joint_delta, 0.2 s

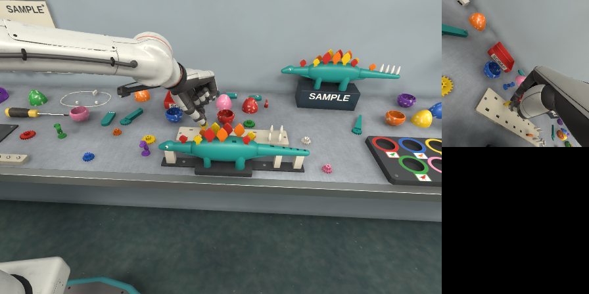R joints 55 6 103 19 34 -75, 470 -489 57, 0 -35 -94, 97 -23 8, 0, tips 21 58 176, 23 77 178, 9 62 94, -14 58 83, -30 57 75. Torso joints 261. Base. Camera -174 -465 491, 75 -10 -65, -12 -99 1

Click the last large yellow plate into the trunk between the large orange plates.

R500495489482517510500t506546476i509456475m500500497r499501498l500501498 B500500500
